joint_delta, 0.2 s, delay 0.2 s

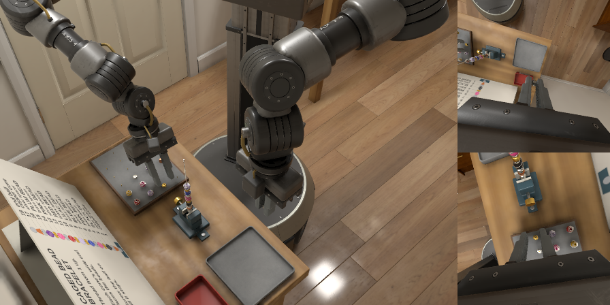R joints 77 16 -109 98 -45 -22 -79, 497 -14 56, 19 36 -91, 88 -47 0, 25. L joints 112 26 -122 79 -71 24 118, 609 281 277, 0 -1 -100, 40 92 -1, 11. Torso joints 831. Base. Camera 1091 430 1045, -57 -26 -78, -41 91 0

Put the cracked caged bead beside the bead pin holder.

R566451544482427556566500 L500500500500500500500490 B500500500
